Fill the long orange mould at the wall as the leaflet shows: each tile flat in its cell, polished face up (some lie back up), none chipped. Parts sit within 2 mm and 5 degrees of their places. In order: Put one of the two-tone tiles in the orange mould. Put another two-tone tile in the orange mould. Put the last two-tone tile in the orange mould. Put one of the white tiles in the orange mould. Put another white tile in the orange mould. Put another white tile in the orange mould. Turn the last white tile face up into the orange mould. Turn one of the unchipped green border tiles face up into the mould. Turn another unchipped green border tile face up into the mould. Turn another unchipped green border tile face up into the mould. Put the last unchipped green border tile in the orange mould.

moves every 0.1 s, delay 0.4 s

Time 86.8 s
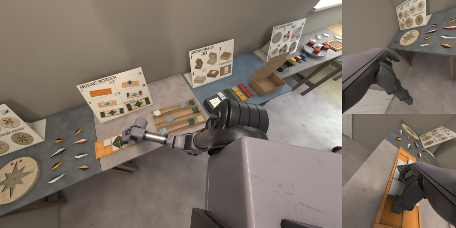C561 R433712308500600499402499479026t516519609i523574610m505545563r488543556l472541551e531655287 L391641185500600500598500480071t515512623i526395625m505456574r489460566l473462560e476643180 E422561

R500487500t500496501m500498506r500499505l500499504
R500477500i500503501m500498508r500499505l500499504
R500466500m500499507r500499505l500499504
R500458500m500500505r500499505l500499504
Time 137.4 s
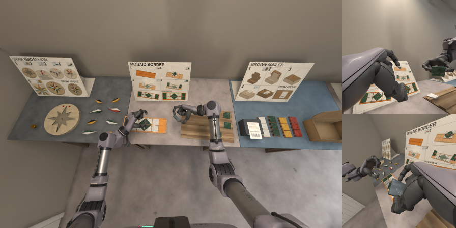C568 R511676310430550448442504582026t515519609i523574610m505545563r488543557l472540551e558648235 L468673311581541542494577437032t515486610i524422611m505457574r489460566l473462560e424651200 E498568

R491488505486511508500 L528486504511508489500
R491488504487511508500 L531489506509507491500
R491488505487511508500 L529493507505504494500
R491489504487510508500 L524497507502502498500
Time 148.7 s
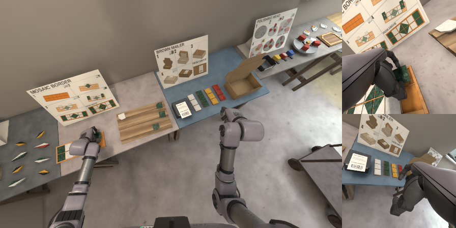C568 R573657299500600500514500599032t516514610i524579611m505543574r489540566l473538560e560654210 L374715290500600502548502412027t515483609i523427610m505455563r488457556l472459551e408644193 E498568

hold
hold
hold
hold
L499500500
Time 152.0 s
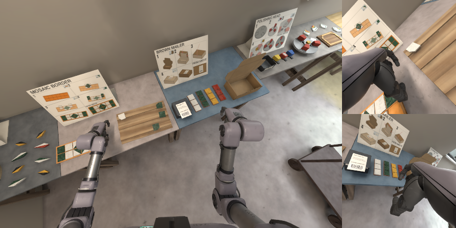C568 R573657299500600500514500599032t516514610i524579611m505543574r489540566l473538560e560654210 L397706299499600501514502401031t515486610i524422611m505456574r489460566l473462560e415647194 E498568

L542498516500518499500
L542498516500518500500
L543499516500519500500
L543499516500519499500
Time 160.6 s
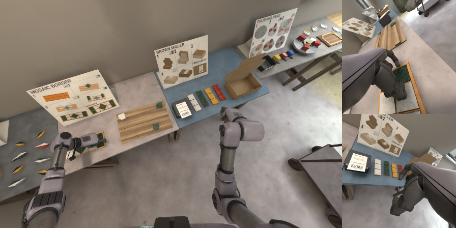C568 R573657299500600500514500599032t516514610i524579611m505543574r489540566l473538560e560654210 L378718279502600501413502452028t515483608i524423610m505456563r488457556l472460551e392633209 E498568

L535460511500485499500r500501503
L538463511500484499500m500500501
L537465511500484499500
L530471509500487499500
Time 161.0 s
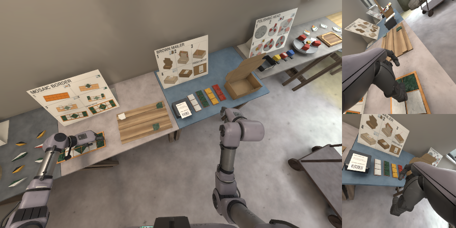C568 R573657299500600500514500599032t516514610i524579611m505543574r489540566l473538560e560654210 L382703280501600501416501446032t515486609i524421611m505457571r489459563l473462558e384625198 E498568

L521479507500491499500
L511489504500495500500
L503497502
hold
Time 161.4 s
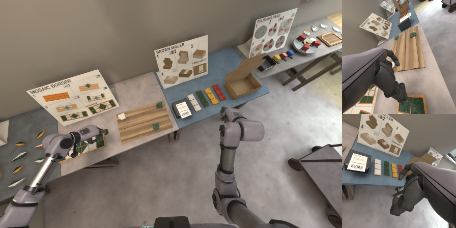C568 R573657299500600500514500599032t516514610i524579611m505543574r489540566l473538560e560654210 L397686284501600501431501428032t515486609i524421611m505457574r489460566l473463559e379619189 E498568

hold
hold
hold
L496495507
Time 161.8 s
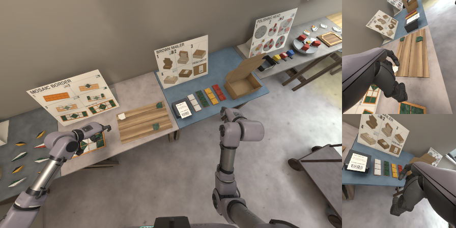C568 R573657299500600500514500599032t516514610i524579611m505543574r489540566l473538560e560654210 L403680286501600501437501422032t515486609i524421611m505457574r489460566l473463559e380620188 E498568

L492490516500501500500
L488484525500503500500
L486481530500503500500
L485480532499503501500
L485480531499503501500
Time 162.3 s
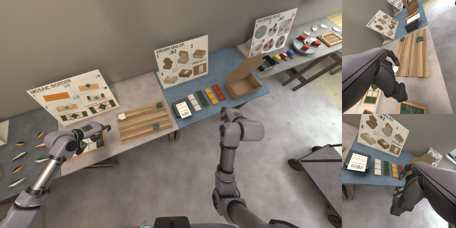C568 R573657299500600500514500599032t516514610i524579611m505543574r489540566l473538560e560654210 L402680287501600501437501422032t515486609i524421611m505457574r489460566l473463559e380620190 E498568

L488484525
L491489517500501500500
L496495509
L499498504500501501500
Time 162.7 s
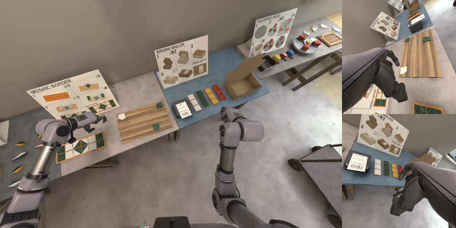C568 R573657299500600500514500599032t516514610i524579611m505543574r489540566l473538560e560654210 L396672300501600500434501425032t515486609i524421611m505457574r489460566l473463559e382623202 E498568

hold
hold
hold
hold
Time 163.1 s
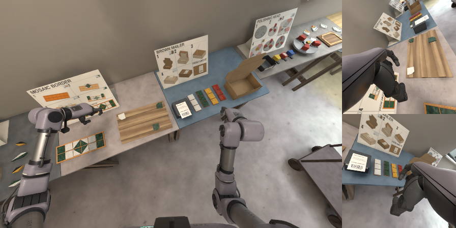C568 R573657299500600500514500599032t516514610i524579611m505543574r489540566l473538560e560654210 L393667308501600500432501426032t515486609i524421611m505457574r489460566l473463559e385625212 E498568

hold
hold
hold
hold
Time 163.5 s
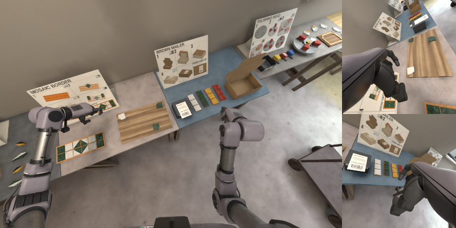C568 R573657299500600500514500599032t516514610i524579611m505543574r489540566l473538560e560654210 L393667308500600500432500427032t515486609i524421611m505457574r489460566l473463559e385625212 E498568

hold
hold
hold
hold
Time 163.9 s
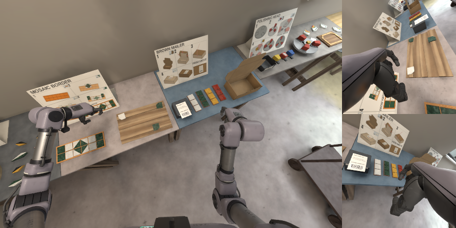C568 R573657299500600500514500599032t516514610i524579611m505543574r489540566l473538560e560654210 L393667308500600500432500427032t515486609i524421611m505457574r489460566l473463559e385625212 E498568

done
